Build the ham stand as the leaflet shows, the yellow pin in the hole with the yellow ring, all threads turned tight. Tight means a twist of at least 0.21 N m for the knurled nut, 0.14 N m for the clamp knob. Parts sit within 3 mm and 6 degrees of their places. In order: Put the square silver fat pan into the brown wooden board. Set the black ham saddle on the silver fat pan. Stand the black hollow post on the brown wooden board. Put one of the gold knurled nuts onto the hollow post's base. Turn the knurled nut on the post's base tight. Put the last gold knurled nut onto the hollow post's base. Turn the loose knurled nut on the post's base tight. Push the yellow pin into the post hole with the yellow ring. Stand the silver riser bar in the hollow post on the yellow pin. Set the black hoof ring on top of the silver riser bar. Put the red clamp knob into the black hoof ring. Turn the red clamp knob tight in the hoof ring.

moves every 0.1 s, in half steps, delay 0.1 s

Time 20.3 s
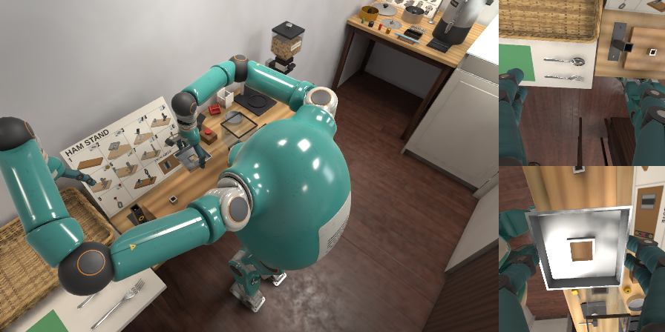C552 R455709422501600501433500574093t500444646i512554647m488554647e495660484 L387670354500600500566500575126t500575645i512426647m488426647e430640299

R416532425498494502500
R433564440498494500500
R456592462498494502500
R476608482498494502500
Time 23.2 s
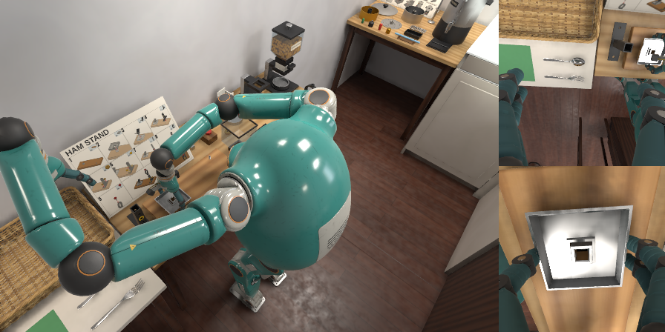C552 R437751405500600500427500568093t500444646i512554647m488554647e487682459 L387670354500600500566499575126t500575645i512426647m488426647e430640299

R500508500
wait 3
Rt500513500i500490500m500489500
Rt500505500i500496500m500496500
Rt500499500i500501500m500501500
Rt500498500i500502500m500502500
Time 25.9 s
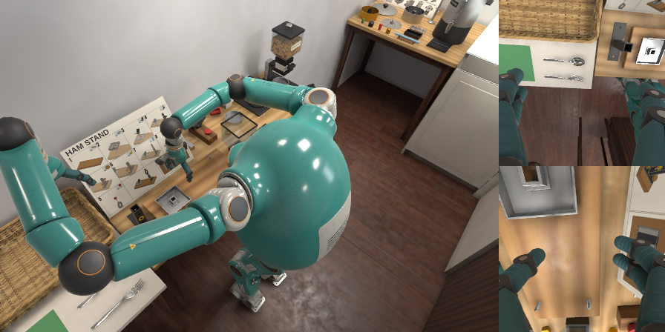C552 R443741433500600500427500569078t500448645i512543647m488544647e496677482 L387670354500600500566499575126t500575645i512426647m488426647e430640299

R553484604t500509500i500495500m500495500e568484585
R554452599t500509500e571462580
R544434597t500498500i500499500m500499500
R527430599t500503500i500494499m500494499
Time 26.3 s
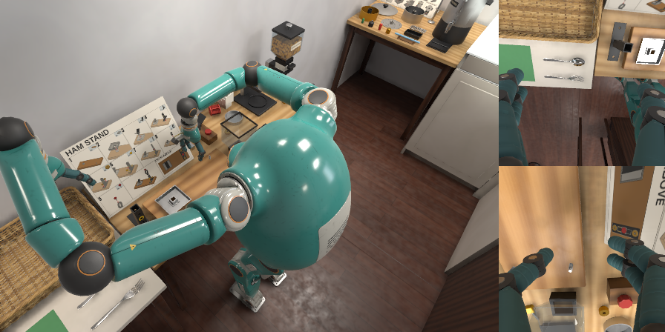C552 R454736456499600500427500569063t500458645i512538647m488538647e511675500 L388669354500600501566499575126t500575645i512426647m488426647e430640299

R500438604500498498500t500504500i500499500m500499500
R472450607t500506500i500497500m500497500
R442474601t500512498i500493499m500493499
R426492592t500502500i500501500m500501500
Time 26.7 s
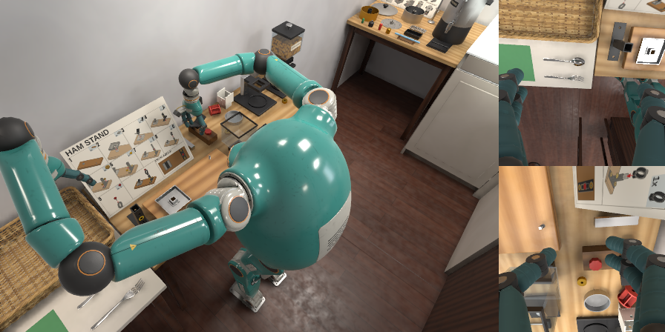C552 R452724479500600499427501568056t500462645i512535647m488535647e520667509 L388670354500600501566499575126t500575645i512426647m488426647e430640299

R457510594
R501522598502500502500t500496501
R526542599e538512525
R527554586
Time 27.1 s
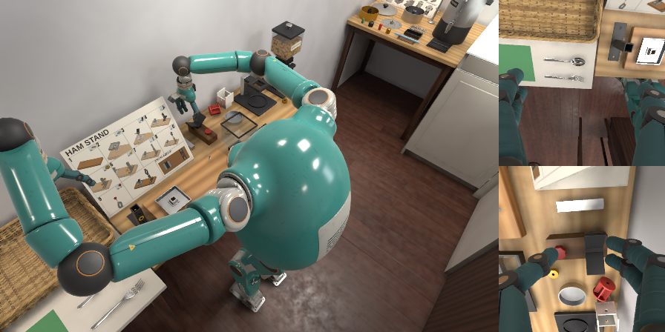C552 R447728502500600500427500568056t500463646i512536647m488536646e521668509 L388670354500600501566499575126t500575645i512426647m488426647e430640299

R517560556
R503552526
R499532506
hold
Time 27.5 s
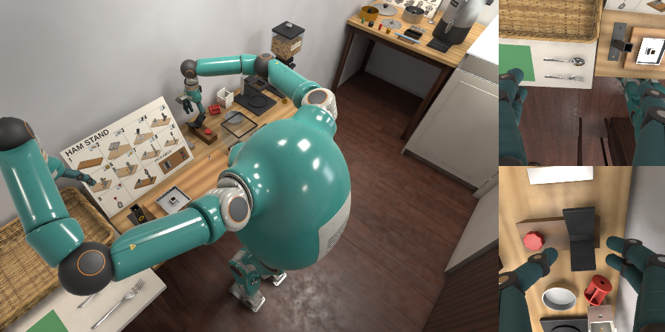C552 R449738510500600500427500568056t500463646i512536647m488536646e523673510 L387670354500600500566499575126t500575645i512426647m488426647e430640299

hold
hold
R500538498
R500572498
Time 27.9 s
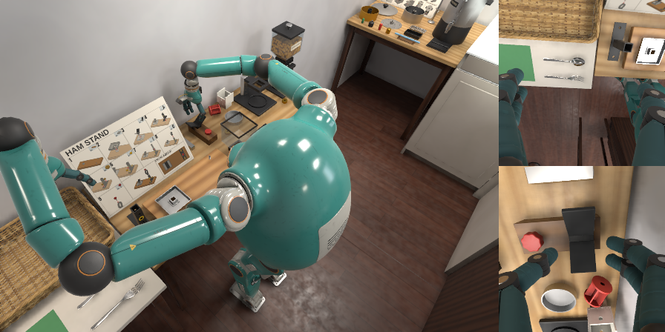C552 R449739510500600500427500568056t500463646i512536647m488536646e523673510 L388670354500600501566499575126t500575645i512426647m488426647e430640299

R500566498500498500500
R498536500
R500516500
R502506500
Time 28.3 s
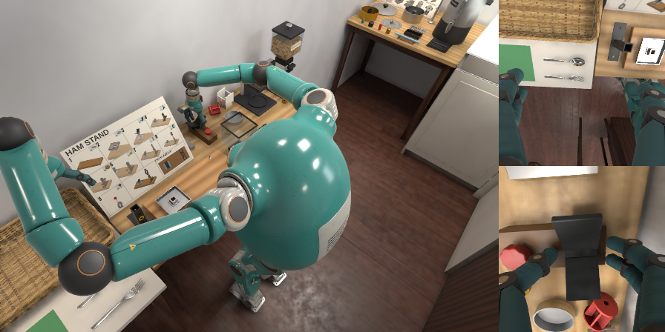C552 R449751510500600500426500568056t500463646i512536647m488536646e523680508 L387670354500600501566499575126t500575645i512426647m488426647e430640299

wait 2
Rt500504500i500496500m500496500
Rt500505500i500495500m500495500
Rt500505500i500495500m500495500
Rt500505500i500495500m500495500
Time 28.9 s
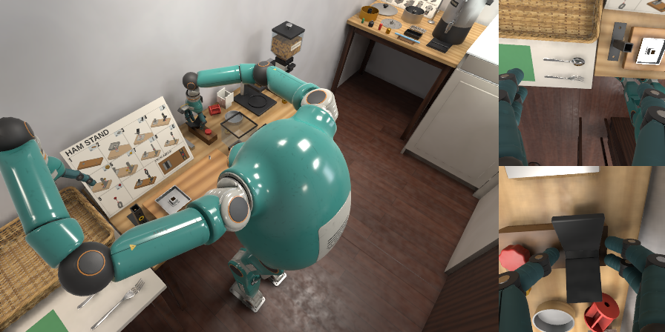C552 R449752509500600500426500568051t500466646i512533647m488534647e523680508 L387670354500600500566499575126t500575645i512426647m488426647e430640299

Rt500505500i500495500m500495500
Rt500505500i500495500m500495500
Rt500506500i500495500m500495500
Rt500506500i500495500m500495500
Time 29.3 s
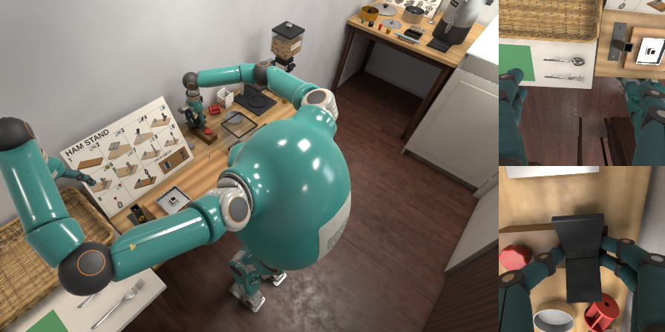C552 R449751510500600500426500568040t500471646i512528647m488528647e523680508 L387670354500600500566499575126t500575645i512426647m488426647e430640299

Rt500504498i500497499m500497499
Rt500512496i500491498m500491498
Rt500520492i500485495m500485495
Rt500522492i500483495m500483495
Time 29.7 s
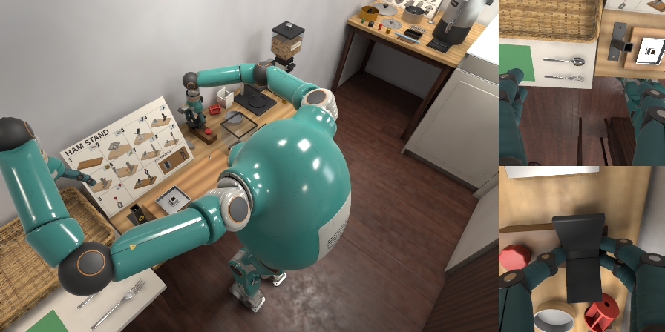C552 R449751510500600500426500568035t500474645i512526647m488526647e523680508 L387670354500600500566499575126t500575645i512426647m488426647e430640299

Rt500522492i500483495m500483495
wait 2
R500460498
R496422493500496500500e502454510
R489402465500480500500e494444503
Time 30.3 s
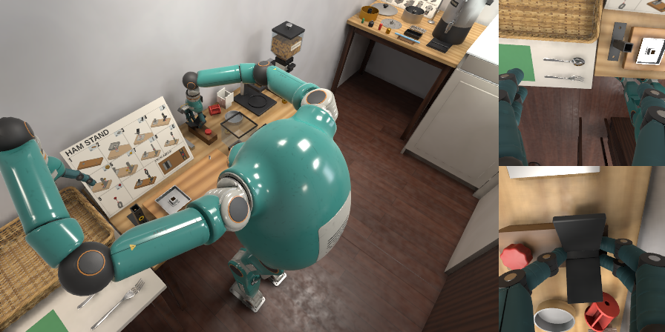C552 R449749509500600500426500567035t500474645i512526646m488526646e523679509 L387670354500600500566499575126t500575645i512426647m488426647e430640299

R489410433500464500500e487454496
R511440408500446500500e500470502
R536478395500434500500
R537502385500438500500
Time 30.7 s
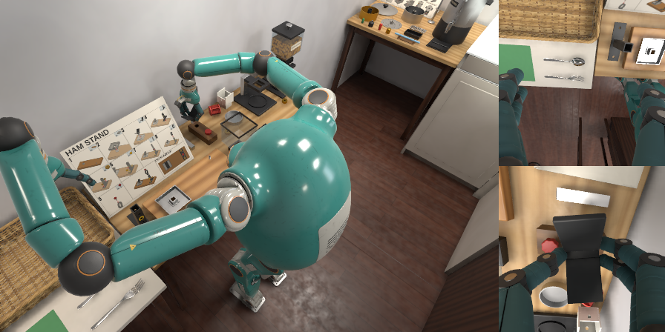C552 R448731497499600500411499546034t500474645i512526646m488526646e522669510 L387670354500600501566499575126t500575645i512426647m488426647e430639299

R519510378500450500500
R498516374500458498500
R481518373500458498500
R473520375500450500500e430510442
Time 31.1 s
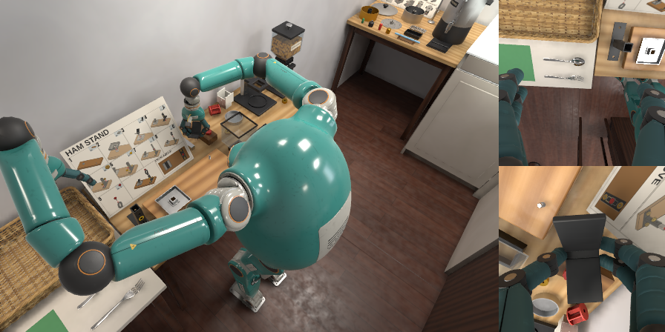C552 R453732471499600500400499508034t500474645i512526646m488526646e518671507 L388670354500600500566500575126t500575645i512426647m488426647e430640299

R470518379500442500500e430506434
R459498386500440500500e429496426
R446478390500442500500e426486415
R435470395500448500500e430482404
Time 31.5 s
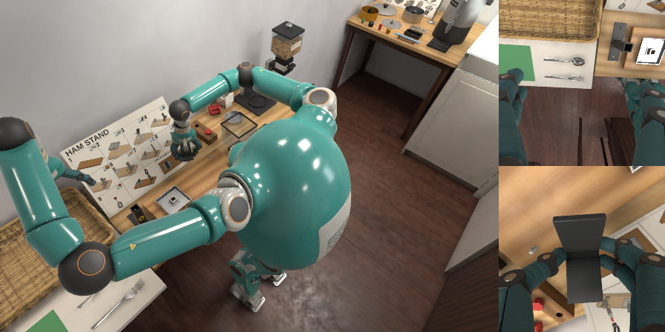C552 R446735444500600501406500467034t500474645i512526646m488526646e503672492 L388670354500600500566500575126t500575645i512426647m488426647e430639299

R429474398498456500500e436482394
R438494400498462500500
R454516409500466502500
R474536440500474502500
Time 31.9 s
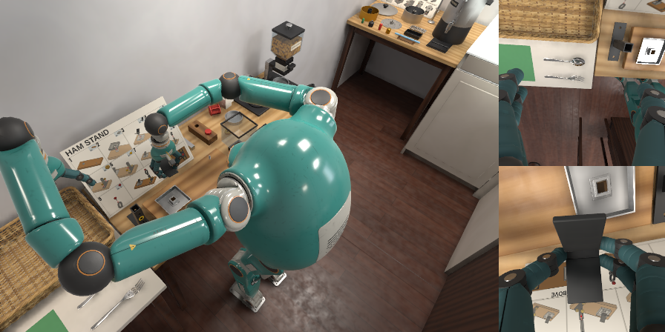C552 R432731422501600500423500437034t500474645i512526646m488526646e489669470 L387670354500600500566500575126t500575645i512426647m488426647e430640299

R489544474500484502500
R497530494
hold
hold
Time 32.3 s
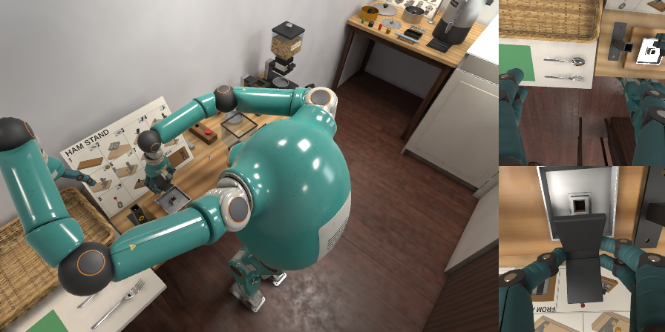C552 R428738413500600501432500427034t500474645i512526646m488526646e486673460 L387670354500600500566500575126t500575645i512426647m488426647e430640299

hold
R517504484498500500500
R535508471
R542510463498500500500
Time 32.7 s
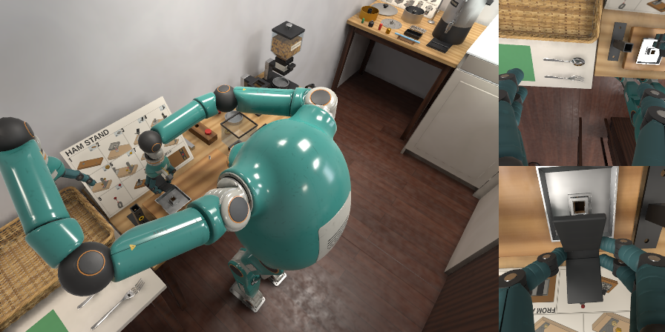C552 R429738412500600500432500427034t500474645i512526646m488526646e486674461 L387670354500600501566499575126t500575645i512426647m488426647e430640299

R538508466498502500500e501502504
R524504477
R507500493
hold
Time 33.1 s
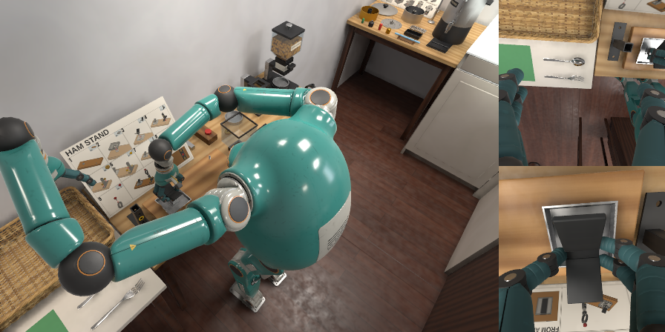C552 R437740405499600499431499427034t500474645i512526646m488526646e487675462 L388670354500600501566499575126t500575645i512426647m488426647e430640299

hold
R500500500
R500504500500498500500
R498510500
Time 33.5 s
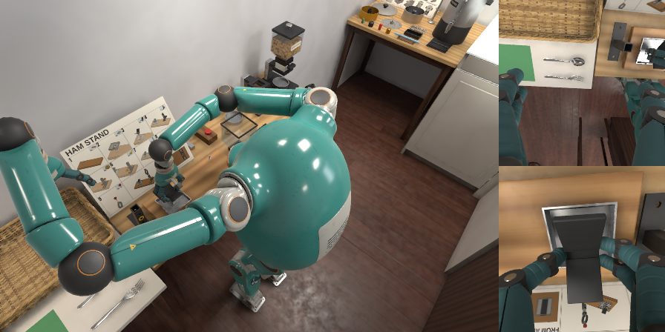C552 R437741405499600499432499427034t500474645i512526646m488526646e487675462 L387670354500600500566499575126t500575645i512426647m488426647e430640299

R498514500
R500510500
hold
hold
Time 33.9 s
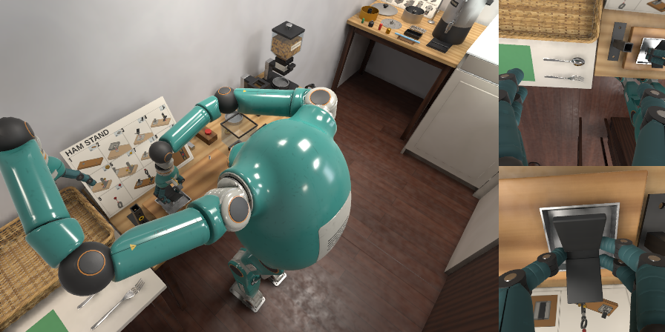C552 R437743405499600499432499427034t500474645i512526646m488526646e487676461 L388670354500600500566499575126t500575645i512426647m488426647e430640299

hold
R500506500
R500514500
R500518500t500520493i500482494m500482494
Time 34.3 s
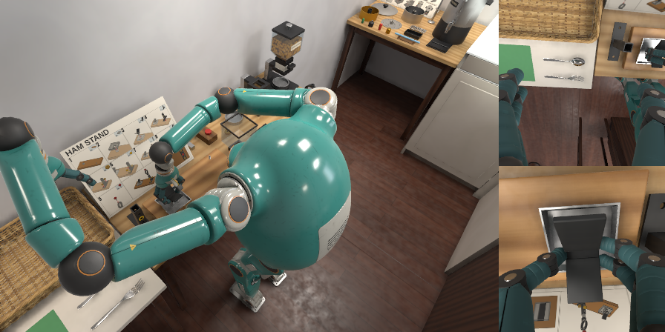C552 R437744405499600499432499427034t500474645i512526646m488526646e487676461 L388670354500600501566499575126t500575645i512426647m488426647e430640299

R500514500
R500508500
hold
hold
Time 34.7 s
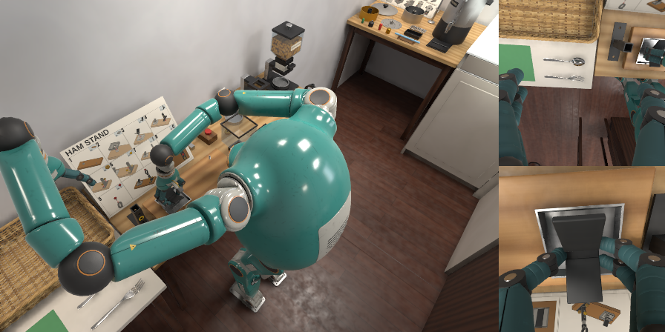C552 R437746405499600499432499427034t500474645i512525646m488526646e487678461 L387670354500600501566499575126t500575645i512426647m488426647e430640299

Rt500516495i500487496m500487496
R500500500500502500500t500505499i500495499m500495499
Rt500499500i500501500m500501500
R500502500500500500500t500498500i500502500m500502500
Rt500497500i500503500m500503500
R500494500t500496500i500504500m500504500
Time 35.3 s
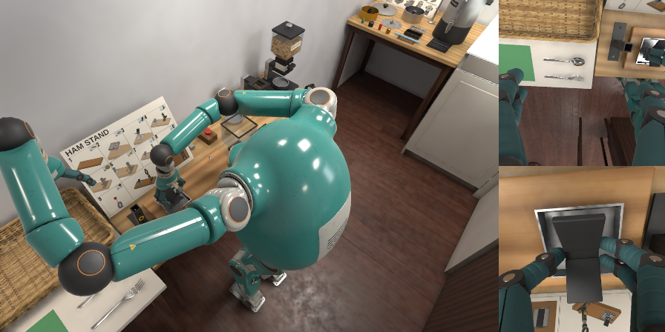C552 R437747405499600499432499427039t500472645i512528646m488528646e487678461 L387670354500600501566499575126t500575645i512426647m488426647e430640299

R500460500t500491500i500509500m500509500
R500426500500494500500
R498424500502460500500
R497440496502422500500
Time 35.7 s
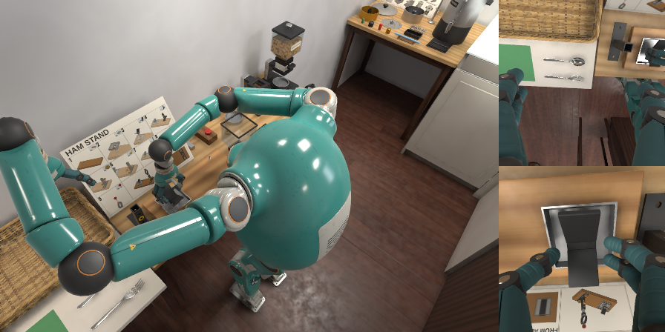C552 R436738405499600499433498426053t500464645i512534646m488535646e487674462 L387670354500600500566499575126t500575645i512426647m488426647e430640299

R495450493500400500500e494464491
R492456489500394502500e495464487
R489458486502394502500e494470479
R487458484502394500500e493474475
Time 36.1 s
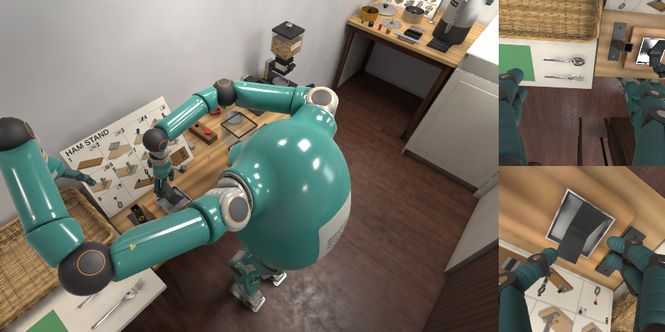C552 R435727404500600499494499400057t500463645i512536646m488537646e486666460 L387670354500600500566499575126t500575645i512426647m488426647e430639299

R486460482502392500500e493476473
R486460482500400502500e495476473
R491476487500438500500
R497494496500478500500
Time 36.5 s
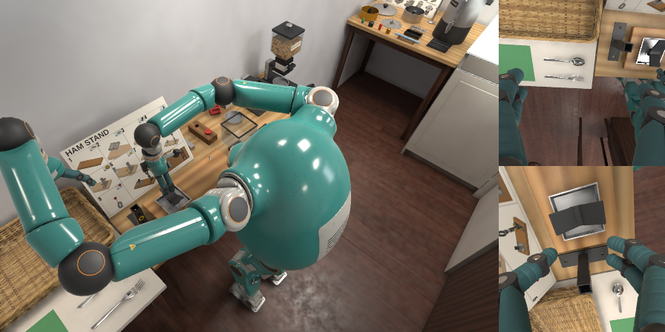C552 R432718400500600500566500425057t500463645i512537646m488537646e484661455 L387670354500600501566499575126t500575645i512426647m488426647e430640299

R500502500500496500500
R498500502
hold
hold
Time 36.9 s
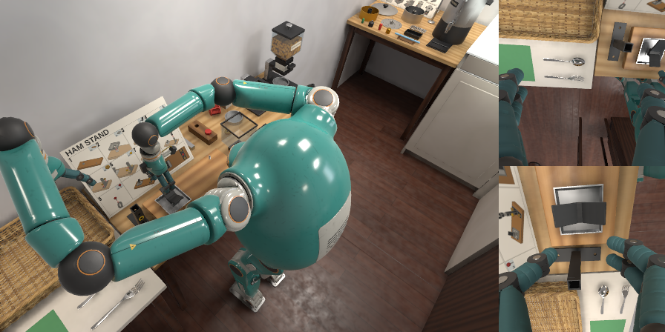C552 R432717400500600500573500432057t500463645i512537646m488537646e484660453 L387670354500600500566499575126t500575645i512426647m488426647e430639299

B500504500
B501511499
B503518498
B504524497
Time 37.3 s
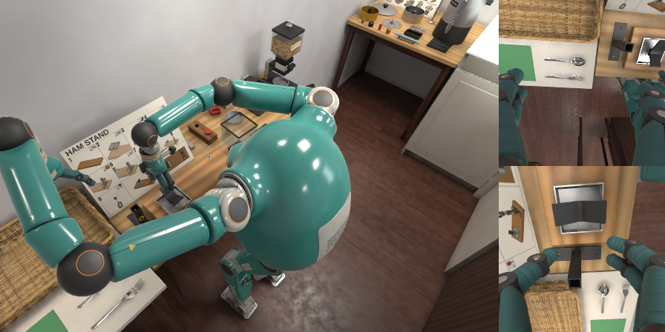C552 R430717399500600500573500432057t500463645i512537646m488537646e481660451 L386669352500600500566500575126t500575645i512426647m488426647e427639296

B504529497
B504532496
B505533496
B505531496
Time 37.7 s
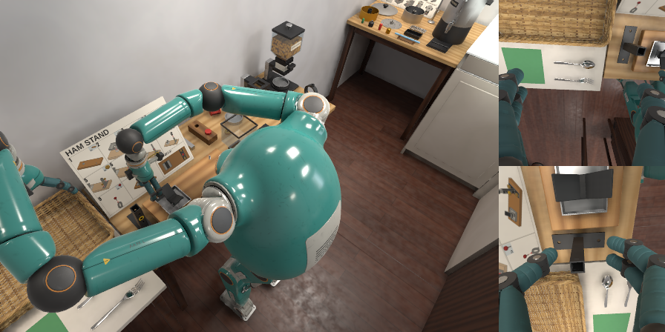C552 R421717392500600500572500431057t500463645i512537646m488537646e474660445 L376670346500600500567500574126t500575645i512426647m488426647e419639291

B504528497
B503523498
B502517498
B502510499
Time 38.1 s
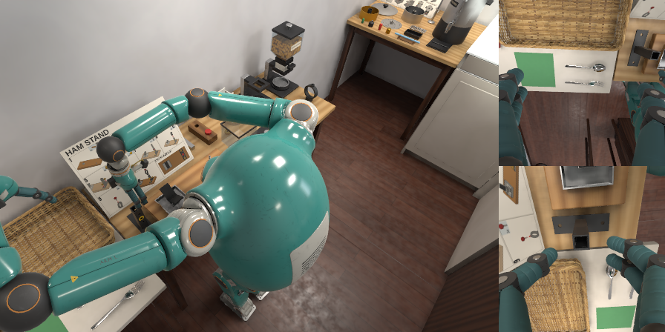C552 R411717385500600500572500430057t500463645i512537646m488537646e465660438 L366670340500600501568499573126t500575645i512426647m488426647e408639284

hold
hold
hold
hold
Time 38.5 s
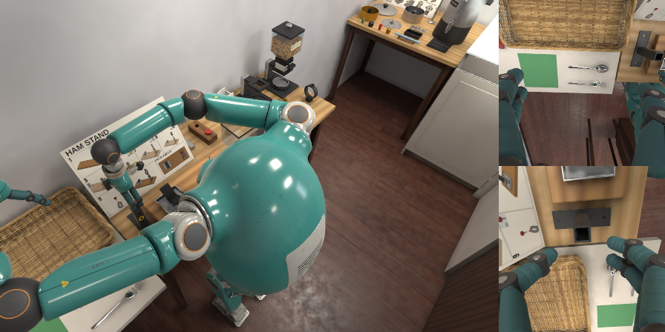C552 R410717384500600500571500430057t500463645i512537646m488537646e463660436 L364670339500600500568499573126t500575645i512426647m488426647e406639283

hold
hold
hold
hold
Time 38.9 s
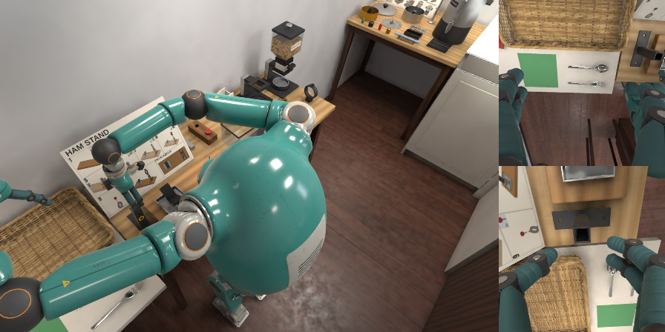C552 R410717384500600500571500430057t500463645i512537646m488537646e463660436 L364670338500600500568499573126t500575645i512426647m488426647e406639283

hold
hold
E495500
E475500
E444501
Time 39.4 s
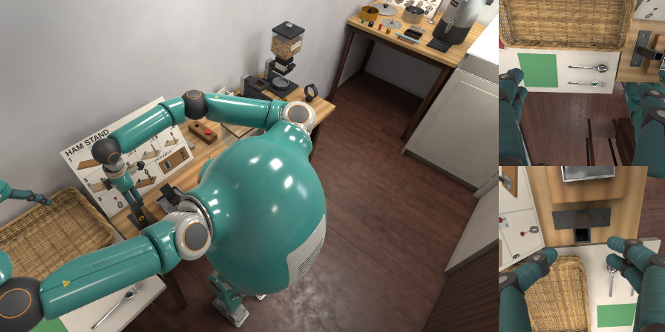C552 R410717384500600500571500430057t500463645i512537646m488537646e463660436 L364670339500600500568499573126t500575645i512426647m488426647e406639282

E410502
E384502
E374503
E380503
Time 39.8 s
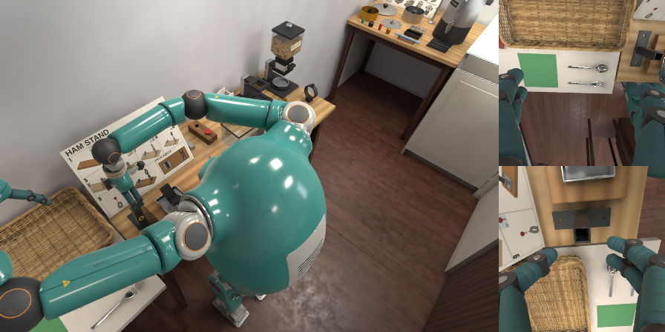C552 R410717384500600500571500430057t500463645i512537646m488537646e463660436 L364670339500600500568499573126t500575645i512426647m488426647e406639282

E402502
E436501
hold
hold
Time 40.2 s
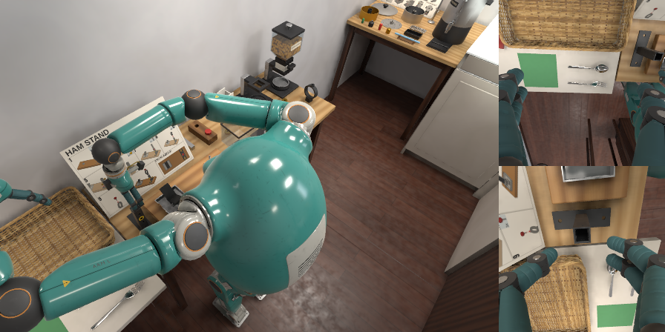C552 R410717384500600500571500430057t500463645i512537646m488537646e463660436 L364670339500600500568499573126t500575645i512426647m488426647e406639282

hold
hold
hold
hold
R503520502t500502500i500498500m500498500
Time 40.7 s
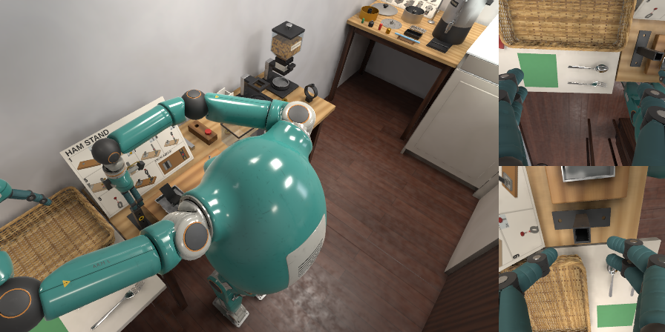C552 R410717384500600500571500430057t500463645i512537646m488537646e463660436 L364670339500600500568499573126t500575645i512426647m488426647e406639282

R504540505t500505500i500495500m500495500
R502544504
R502536501t500501500i500499500m500499500
R501520498t500505499i500496499m500496499
